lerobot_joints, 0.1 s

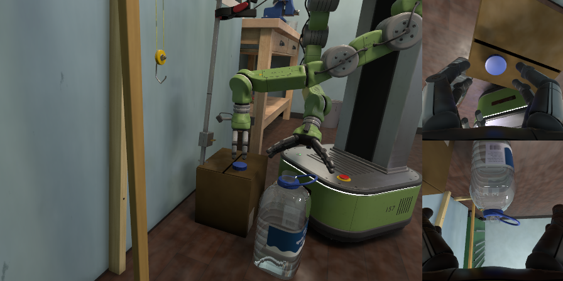R joints -58 -29 29 80 -14 -44 -44, 355 118 327, 58 43 -69, -60 80 0, 126, tips 18 -101 127, 18 102 129, -18 103 128, -18 -102 129. L joints -33 14 33 33 30 -98 126, 483 -59 321, -2 2 -100, -45 -89 -1, 80, tips 18 48 146, 18 -48 147, -18 -48 146, -18 48 147. Torso joints 324. Camera 922 765 657, -35 -89 -31, -94 35 4
{"right_j1.pos": -57.8, "right_j2.pos": -29.5, "right_j3.pos": 28.7, "right_j4.pos": 79.8, "right_j5.pos": -13.6, "right_j6.pos": -43.6, "right_j7.pos": -43.8, "right_grip.pos": 100, "right_thumb_x.pos": 18.5, "right_thumb_y.pos": -101.2, "right_thumb_z.pos": 126.9, "right_index_x.pos": 18.4, "right_index_y.pos": 102.2, "right_index_z.pos": 128.7, "right_middle_x.pos": -18.4, "right_middle_y.pos": 102.7, "right_middle_z.pos": 128.4, "right_ring_x.pos": -18.4, "right_ring_y.pos": -102.3, "right_ring_z.pos": 128.5, "left_j1.pos": -32.7, "left_j2.pos": 14.1, "left_j3.pos": 33.1, "left_j4.pos": 33.3, "left_j5.pos": 29.7, "left_j6.pos": -98.2, "left_j7.pos": 126.0, "left_grip.pos": 64, "left_thumb_x.pos": 18.4, "left_thumb_y.pos": 48.5, "left_thumb_z.pos": 146.3, "left_index_x.pos": 18.4, "left_index_y.pos": -47.9, "left_index_z.pos": 146.6, "left_middle_x.pos": -18.4, "left_middle_y.pos": -47.9, "left_middle_z.pos": 146.2, "left_ring_x.pos": -18.4, "left_ring_y.pos": 47.6, "left_ring_z.pos": 146.8, "t1.pos": 324.0}

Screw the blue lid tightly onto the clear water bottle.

{"right_j1.pos": -57.3, "right_j2.pos": -27.7, "right_j3.pos": 28.4, "right_j4.pos": 78.2, "right_j5.pos": -13.2, "right_j6.pos": -42.9, "right_j7.pos": -45.2, "right_grip.pos": 100, "right_thumb_x.pos": 18.4, "right_thumb_y.pos": -101.5, "right_thumb_z.pos": 126.7, "right_index_x.pos": 18.4, "right_index_y.pos": 102.4, "right_index_z.pos": 128.5, "right_middle_x.pos": -18.4, "right_middle_y.pos": 102.5, "right_middle_z.pos": 128.5, "right_ring_x.pos": -18.4, "right_ring_y.pos": -101.8, "right_ring_z.pos": 128.1, "left_j1.pos": -33.7, "left_j2.pos": 14.2, "left_j3.pos": 33.2, "left_j4.pos": 32.6, "left_j5.pos": 29.8, "left_j6.pos": -98.1, "left_j7.pos": 129.1, "left_grip.pos": 64, "left_thumb_x.pos": 18.4, "left_thumb_y.pos": 48.3, "left_thumb_z.pos": 146.3, "left_index_x.pos": 18.4, "left_index_y.pos": -48.8, "left_index_z.pos": 147.1, "left_middle_x.pos": -18.4, "left_middle_y.pos": -47.9, "left_middle_z.pos": 146.1, "left_ring_x.pos": -18.4, "left_ring_y.pos": 48.5, "left_ring_z.pos": 146.9, "t1.pos": 324.1}
